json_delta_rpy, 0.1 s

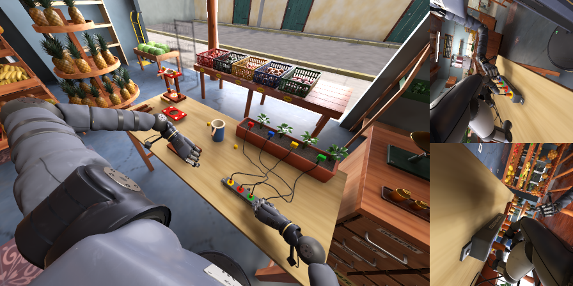R 433 27 854, 80 40 -44, -45 89 -1, 4, tips 19 33 107, 18 58 108, 7 45 63, -10 43 56, -22 42 51. L 379 351 956, 45 -30 -84, 42 90 -10, 38, tips 15 -10 114, 15 -84 115, 7 -44 74, -10 -40 66, -21 -39 59. Base. Camera 115 48 1477, 55 41 -73, 60 -80 0

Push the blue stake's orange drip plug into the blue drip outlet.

{"right": {"position": {"x": -7.0, "y": -2.8, "z": 4.3}, "grip": 0.06, "thumb": {"thumb_x": 0.0, "thumb_y": -1.1, "thumb_z": 0.1}, "index": {"index_x": -0.2, "index_y": 1.4, "index_z": 0.1}}}
